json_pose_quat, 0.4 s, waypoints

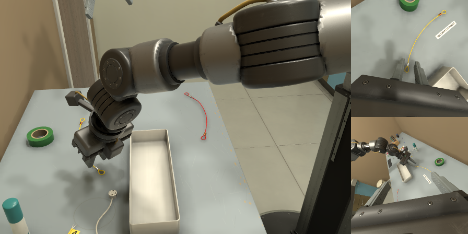R 500 -392 272, 37 81 -45, 76 -55 -36, 110. L 636 -105 35, 15 -44 -88, -94 -34 0, 26. Camera 726 502 532, -35 -76 -55, -91 42 0
{"right": {"position": [0.500, -0.392, 0.272], "rotation": [0.366, -0.797, -0.303, -0.373], "gripper": 0.110}, "left": {"position": [0.636, -0.105, 0.035], "rotation": [0.141, 0.794, -0.558, 0.196], "gripper": 0.026}}

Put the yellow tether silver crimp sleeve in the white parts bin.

{"right": {"position": [0.500, -0.391, 0.273]}, "left": {"position": [0.640, -0.107, 0.029], "rotation": [0.140, 0.793, -0.559, 0.200], "gripper": 0.023}}
